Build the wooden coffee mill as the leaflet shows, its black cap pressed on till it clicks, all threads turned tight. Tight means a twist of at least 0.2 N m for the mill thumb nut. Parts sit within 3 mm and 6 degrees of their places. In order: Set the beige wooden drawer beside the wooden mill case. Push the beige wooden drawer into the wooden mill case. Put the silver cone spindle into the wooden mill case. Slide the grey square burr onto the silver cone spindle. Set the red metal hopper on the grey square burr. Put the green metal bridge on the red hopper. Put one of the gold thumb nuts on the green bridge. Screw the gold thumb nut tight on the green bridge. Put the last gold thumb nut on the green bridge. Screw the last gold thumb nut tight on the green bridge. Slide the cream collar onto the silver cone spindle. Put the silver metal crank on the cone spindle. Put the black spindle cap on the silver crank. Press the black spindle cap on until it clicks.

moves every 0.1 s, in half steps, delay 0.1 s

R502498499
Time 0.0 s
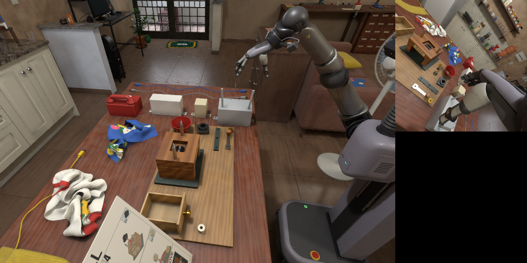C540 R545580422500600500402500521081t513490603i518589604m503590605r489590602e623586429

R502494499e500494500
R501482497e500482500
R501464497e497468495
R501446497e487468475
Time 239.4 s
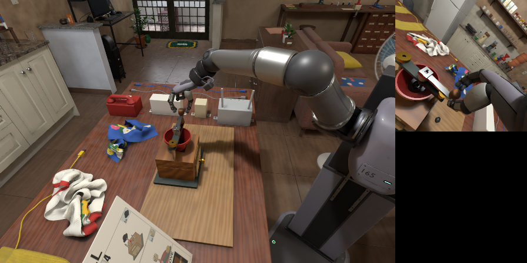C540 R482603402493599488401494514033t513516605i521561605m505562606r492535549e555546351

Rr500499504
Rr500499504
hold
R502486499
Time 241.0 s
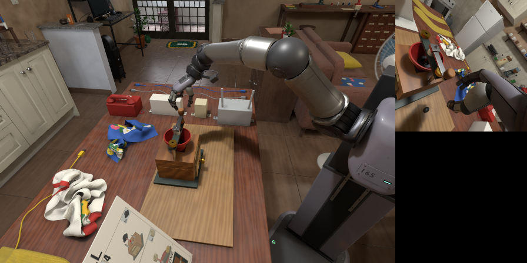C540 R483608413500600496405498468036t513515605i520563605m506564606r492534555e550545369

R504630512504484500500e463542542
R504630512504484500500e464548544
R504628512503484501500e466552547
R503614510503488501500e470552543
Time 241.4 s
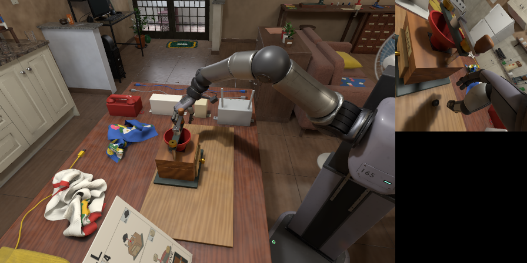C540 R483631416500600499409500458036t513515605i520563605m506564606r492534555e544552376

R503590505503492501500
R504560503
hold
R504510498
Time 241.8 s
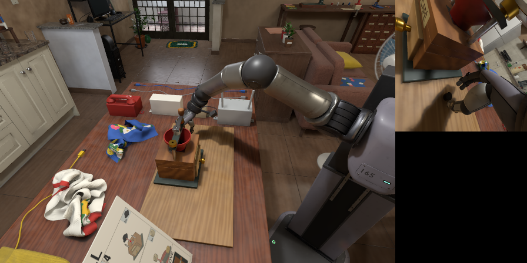C540 R483646417500600500411500454036t513515605i520563605m506564606r492534555e540560382

hold
hold
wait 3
R503508501500498500500t500501500i500499500m500499499
R503520501
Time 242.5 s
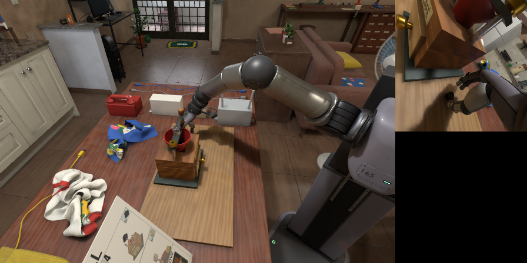C540 R483648417500600500411500454036t513515605i520563605m506564606r492534555e539560383

R503528501m500499500
R503526501
R502516499
hold
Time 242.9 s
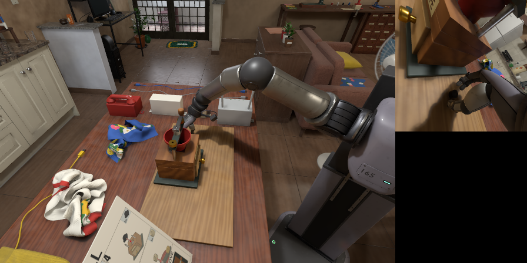C540 R483651417500600500412500453035t513516605i520563605m506563605r492534555e539562385

hold
hold
Rt500504500i500496500m500495500
Rt500505500
Rt500505500i500495500m500494500
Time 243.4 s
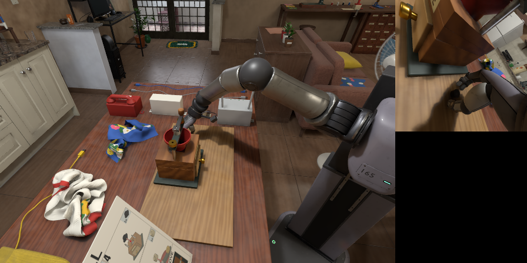C540 R483653417500600500412500453033t513516605i520562605m506561606r492534555e539563385

Rt500505500i500495500m500494500
Rt500504500i500495500m500494500
Rt499504500i500495500m500494500
Rt499504500i500495500m500494500
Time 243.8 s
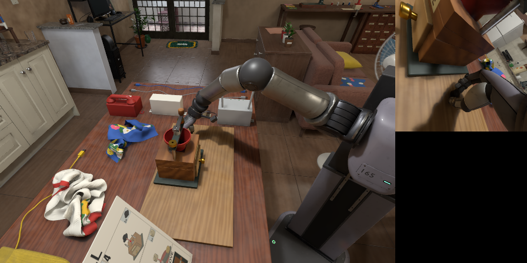C540 R483653417500600500412500453021t513522605i520556605m505555606r492534555e539563385

Rt500505500i500495500m500494500
Rt500500499i500495500m500499499
Ri500495500
R502500499t500507498i499499499m500495498
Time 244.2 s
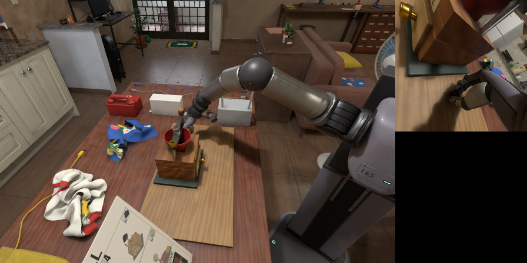C540 R483653417500600500412500453013t513524605i520550606m506550606r492534555e539563385

Rt501513497i499498498m499493498r500500498
R502496499
R502476499i499496499r500500498
R501450497r500500498
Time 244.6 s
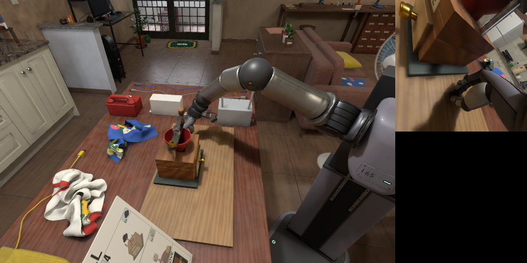C540 R483653417500600500412500453012t513526604i520550605m505549606r492534554e539563385

R501420497t500510498r500500498
R502396499e519460467
R502382499m500493497r500500498e523458466
R502376499e524460467
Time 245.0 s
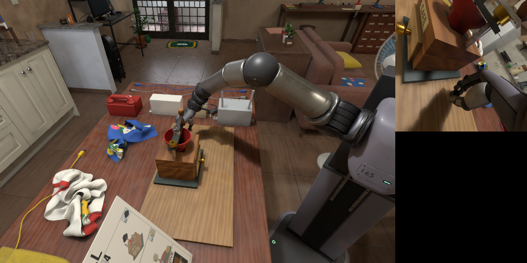C540 R483641417500600500412500453011t513526605i520550605m505549606r492534551e541557382

R501374497e527460474
R502372499r500501498e527464479
R502372499e526466484
R501374497e524470490
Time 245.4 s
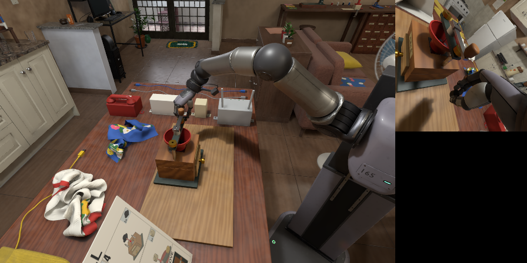C540 R483619417500600500412500453011t513525605i520550605m505549606r492534550e546550376

R501382488r500501498e523474488
R500398475500498500500
R496428445500496500500
R494456415500494500500
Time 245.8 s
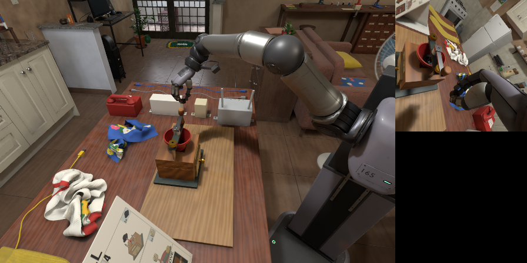C540 R483599416500600500412500453011t513525605i520550605m505549606r492536547e550545374

R489482388500492500500e518494430
R488496378500492500500e517500424
R489508379500492500500e516506426
R490518390498492501500e513508434
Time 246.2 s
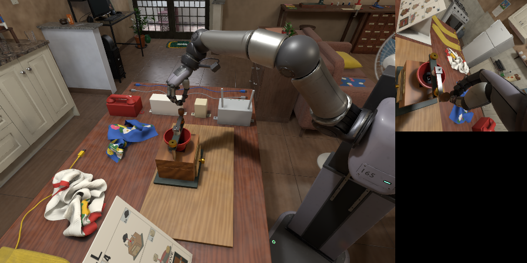C540 R481593399500600500414500449011t513525605i520550605m505549606r492536547e554543363

R494528420
R497532452t499510497
R500524478500498500500
hold
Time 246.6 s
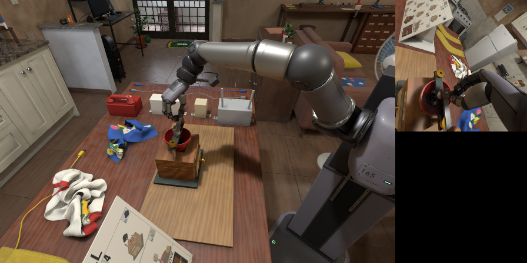C540 R480598383500600499416499446011t513525605i520550605m505549606r492536547e555545353

hold
R504498498
hold
hold
hold
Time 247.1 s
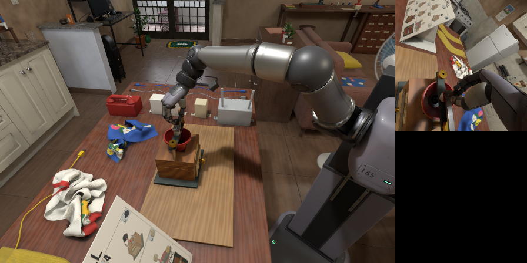C540 R480599382500600500416500446011t512525605i519550605m505549606r492536547e555545353

R501502497
R503506496501500502500
R503512496
R503512496
R502512499
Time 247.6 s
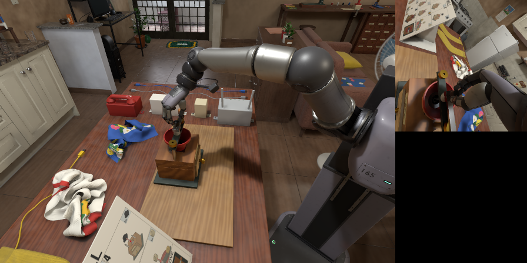C540 R480601382499600500416499446011t512525605i519550605m505549606r492536547e555545352

R502512499
hold
hold
hold
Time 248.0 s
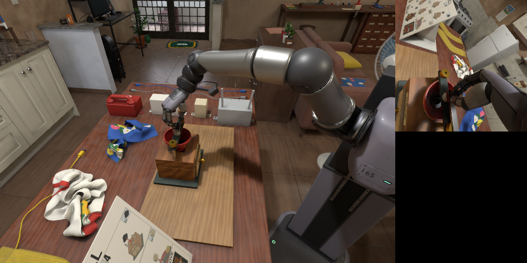C540 R479603382499600500416499446011t512525605i519550605m505549606r492536547e555545352

Rt500507498i500497499m500494497
Rt500503499i500499499m500498499
Rt500499500i500501500m500501500
Rt500498500i500503500m500503500
Rt500497500i500504500m500503500
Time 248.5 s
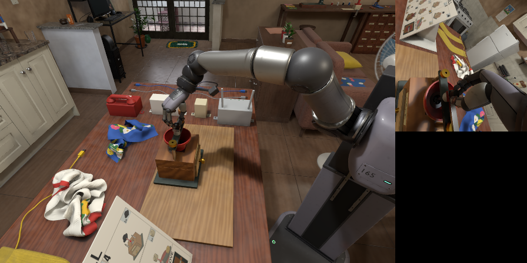C540 R479603382499600500416499446013t512524605i520550605m505549606r492536547e555545352

Rt500496500i500505500m500504500
Rt500496500i500506500m500508500r500499504
Rt501498500r500498505
Ri500503500r500498506
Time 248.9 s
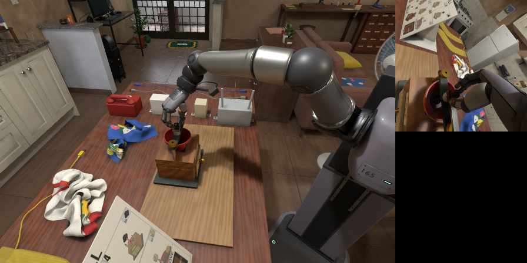C540 R479603382499600500416499446023t512520605i520556605m505555606r492535548e555545352

Rr500499505
R502496499
R504482500m500500499
R507468501499500498500r500500501
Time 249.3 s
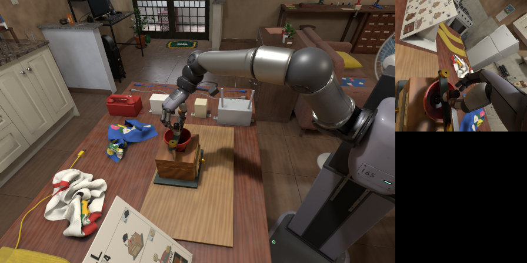C540 R479603382499600500416499446027t513519605i520558605m505559606r492533554e555545352

R507470501t500501500
hold
hold
hold
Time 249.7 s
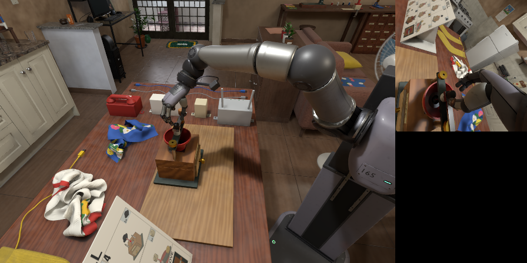C540 R480599382500600500416500446027t513520605i520559605m505559605r492533555e556544353

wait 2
Rt500506499i500496500m500496500
hold
Rt500505500i500495500m500496500
Rt500503500i500495500m500496500
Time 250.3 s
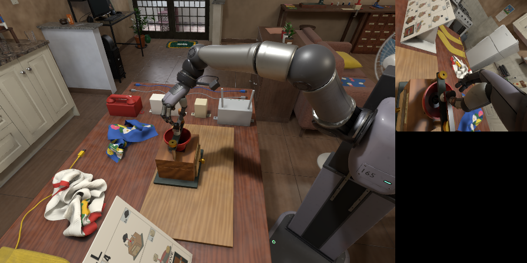C540 R480599382500600500416500446020t513524604i520556605m505556605r492533555e556544353

Rt500503500i500495500m500496500
Rt500504500i500495500m500496500
Ri500495500m500496500
Rt500504500i500495500m500496500
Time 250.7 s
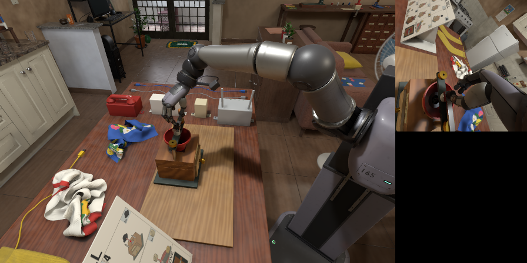C540 R480599382500600500416500446010t513528604i520550605m505552605r492533555e556544353

Rt500504500i500495500m500496500
Rt500504500i500495500m500496500
Rt500504500m500496500
Rt499504500m500495500
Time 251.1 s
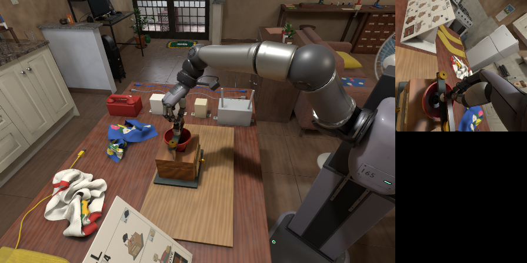C540 R480599382500600500416500446002t513532604i520545606m505547605r492533555e556544353

R503502501t500502499i499497499m500499499
R504510500t500507497i499495498m500497498r500500499
R504518498t501512495i498493497m500495497r500500497
R502520499t500504499i499498499m500499500
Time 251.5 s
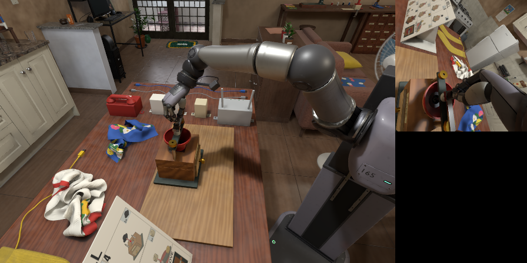C540 R480599382500600500416500446000t513535604i520542605m505543604r492533555e556544353

R502520499r500500498e493510495
R501524502t501508498i499496499m500499500r500500498
R499530503t502513495i498494498m500497499r500500498
R499534503i498492497r500500498
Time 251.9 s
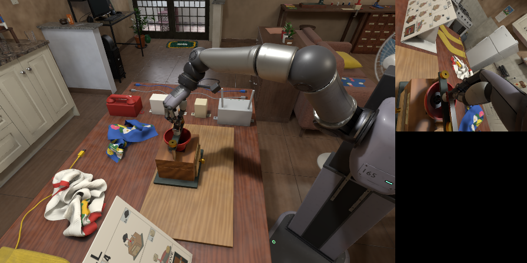C540 R481601382499600500416499445000t512536604i520542605m505541602r492534552e555545352

R498534501t501509497i498494498m500500502r500500498
Rt501506498i499495498m500501502r500501499
hold
hold
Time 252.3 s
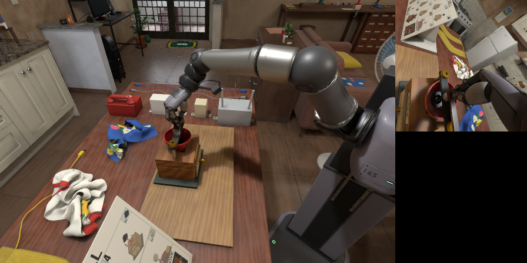C540 R481601382498600500416498445000t513536604i520540605m505540601r492534550e555545352

R496520502
R496506502
R496492502
R498480501
R498480501r500500501
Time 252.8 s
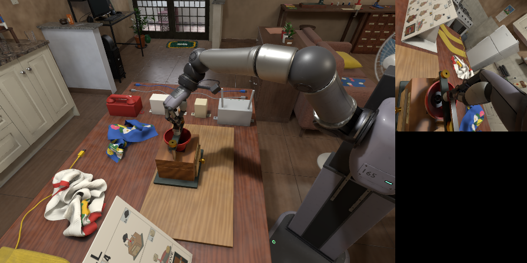C540 R481601382500600500416500445000t513535604i520539605m505540602r492534550e556545352

Ri499499499
Rt501508497i499498499m500499500
Rt501509497r500501499
Rt502511496i499497499m500498499
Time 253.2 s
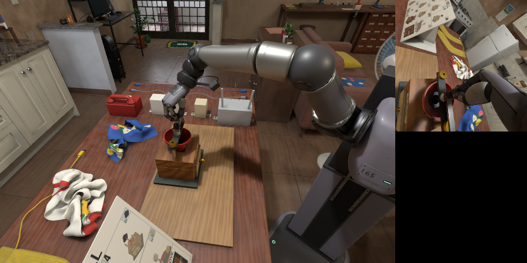C540 R480599382500600500416500446000t512535604i520539605m505542604r492534550e556544353

Rt502511496m500497499r500501498
Rt502512495i498496498m500497498
Rt501509497i499497499m500498499
Rt501499499i500504500m500506500r500499503
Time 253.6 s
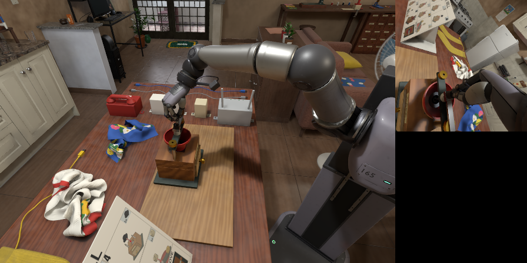C540 R480599382500600500416500446000t513537604i520541605m505541604r492536548e556544353

Rt500487501i501513501m500514502r500499505
Rt500483500i500514500m500516501
Rt500486501i500514499m500511501r500499504
Rr500499503
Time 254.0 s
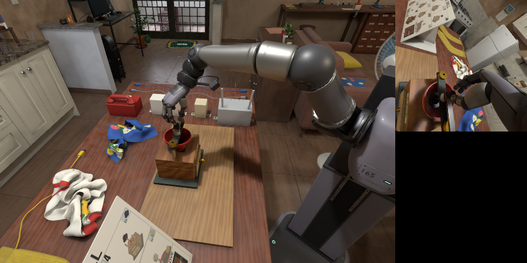C540 R480599382500600500416500446017t513525604i520553606m505556605r492535553e556544353

hold
hold
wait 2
R502502499
R501512497
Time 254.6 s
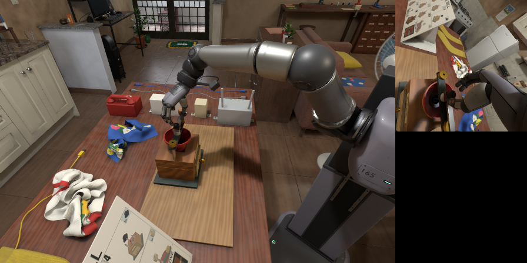C540 R480599382500600500416500446026t513520605i520559605m505558605r492534556e556544353

R499520498e492512493
R499524498503500501500e492512493
R502520499e493510495
hold
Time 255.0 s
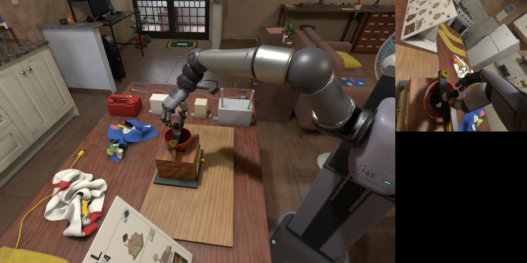C540 R480602382500600500416500446026t513520605i520559605m505558605r492534556e555545352

R504502498500500500500
R502500499
hold
hold
hold
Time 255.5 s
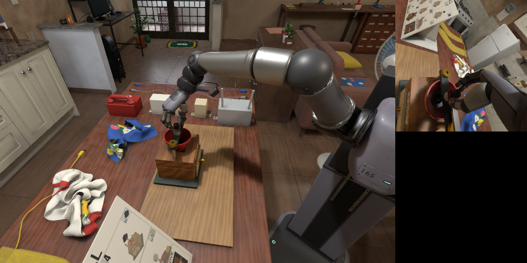C540 R480604382500600500416500446026t513520605i520559605m505558605r492534556e555546352

Rt500506500i500495500m500496500
Rm500495500
Rt500506500i500494500m500495500
Rt500505500i500494500m500495500
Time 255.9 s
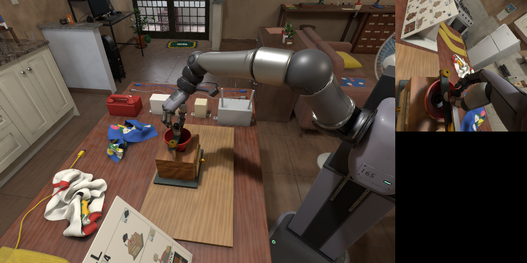C540 R480604382500600500416500446018t513525605i520555605m505554605r492534556e555546352

Rt500505500i500494500m500495500
Rt499500500i500494500m500500499
Rt500502499i500497499m500498499
Rt500508498i499498499m500496499r500500499
